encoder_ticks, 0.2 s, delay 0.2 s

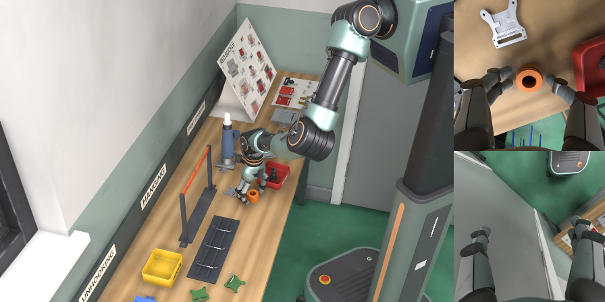R joints -13 104 113 -82 73 113, 408 -457 413, 0 0 -100, 0 100 0, 126, tips 0 -75 146, 12 74 147, -12 74 147. L joints -31 36 92 36 -61 102, 224 436 19, 0 0 -100, 19 -98 0, 55, tips 0 36 145, 12 -36 147, -12 -35 146. Torso joints 918. Base. Camera -872 1089 1233, 70 -35 -63, -46 -89 -1
1903,3235,3331,1119,2875,3335,126,0,-75,146,12,74,147,-12,74,147,1692,2458,3095,2453,1359,3211,55,0,36,145,12,-36,147,-12,-35,146,918,0,0,2048

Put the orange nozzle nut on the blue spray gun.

1902,3236,3331,1119,2875,3335,126,0,-75,146,12,74,147,-12,74,147,1693,2456,3095,2451,1357,3208,32,0,26,145,12,-25,147,-12,-26,147,918,0,0,2048
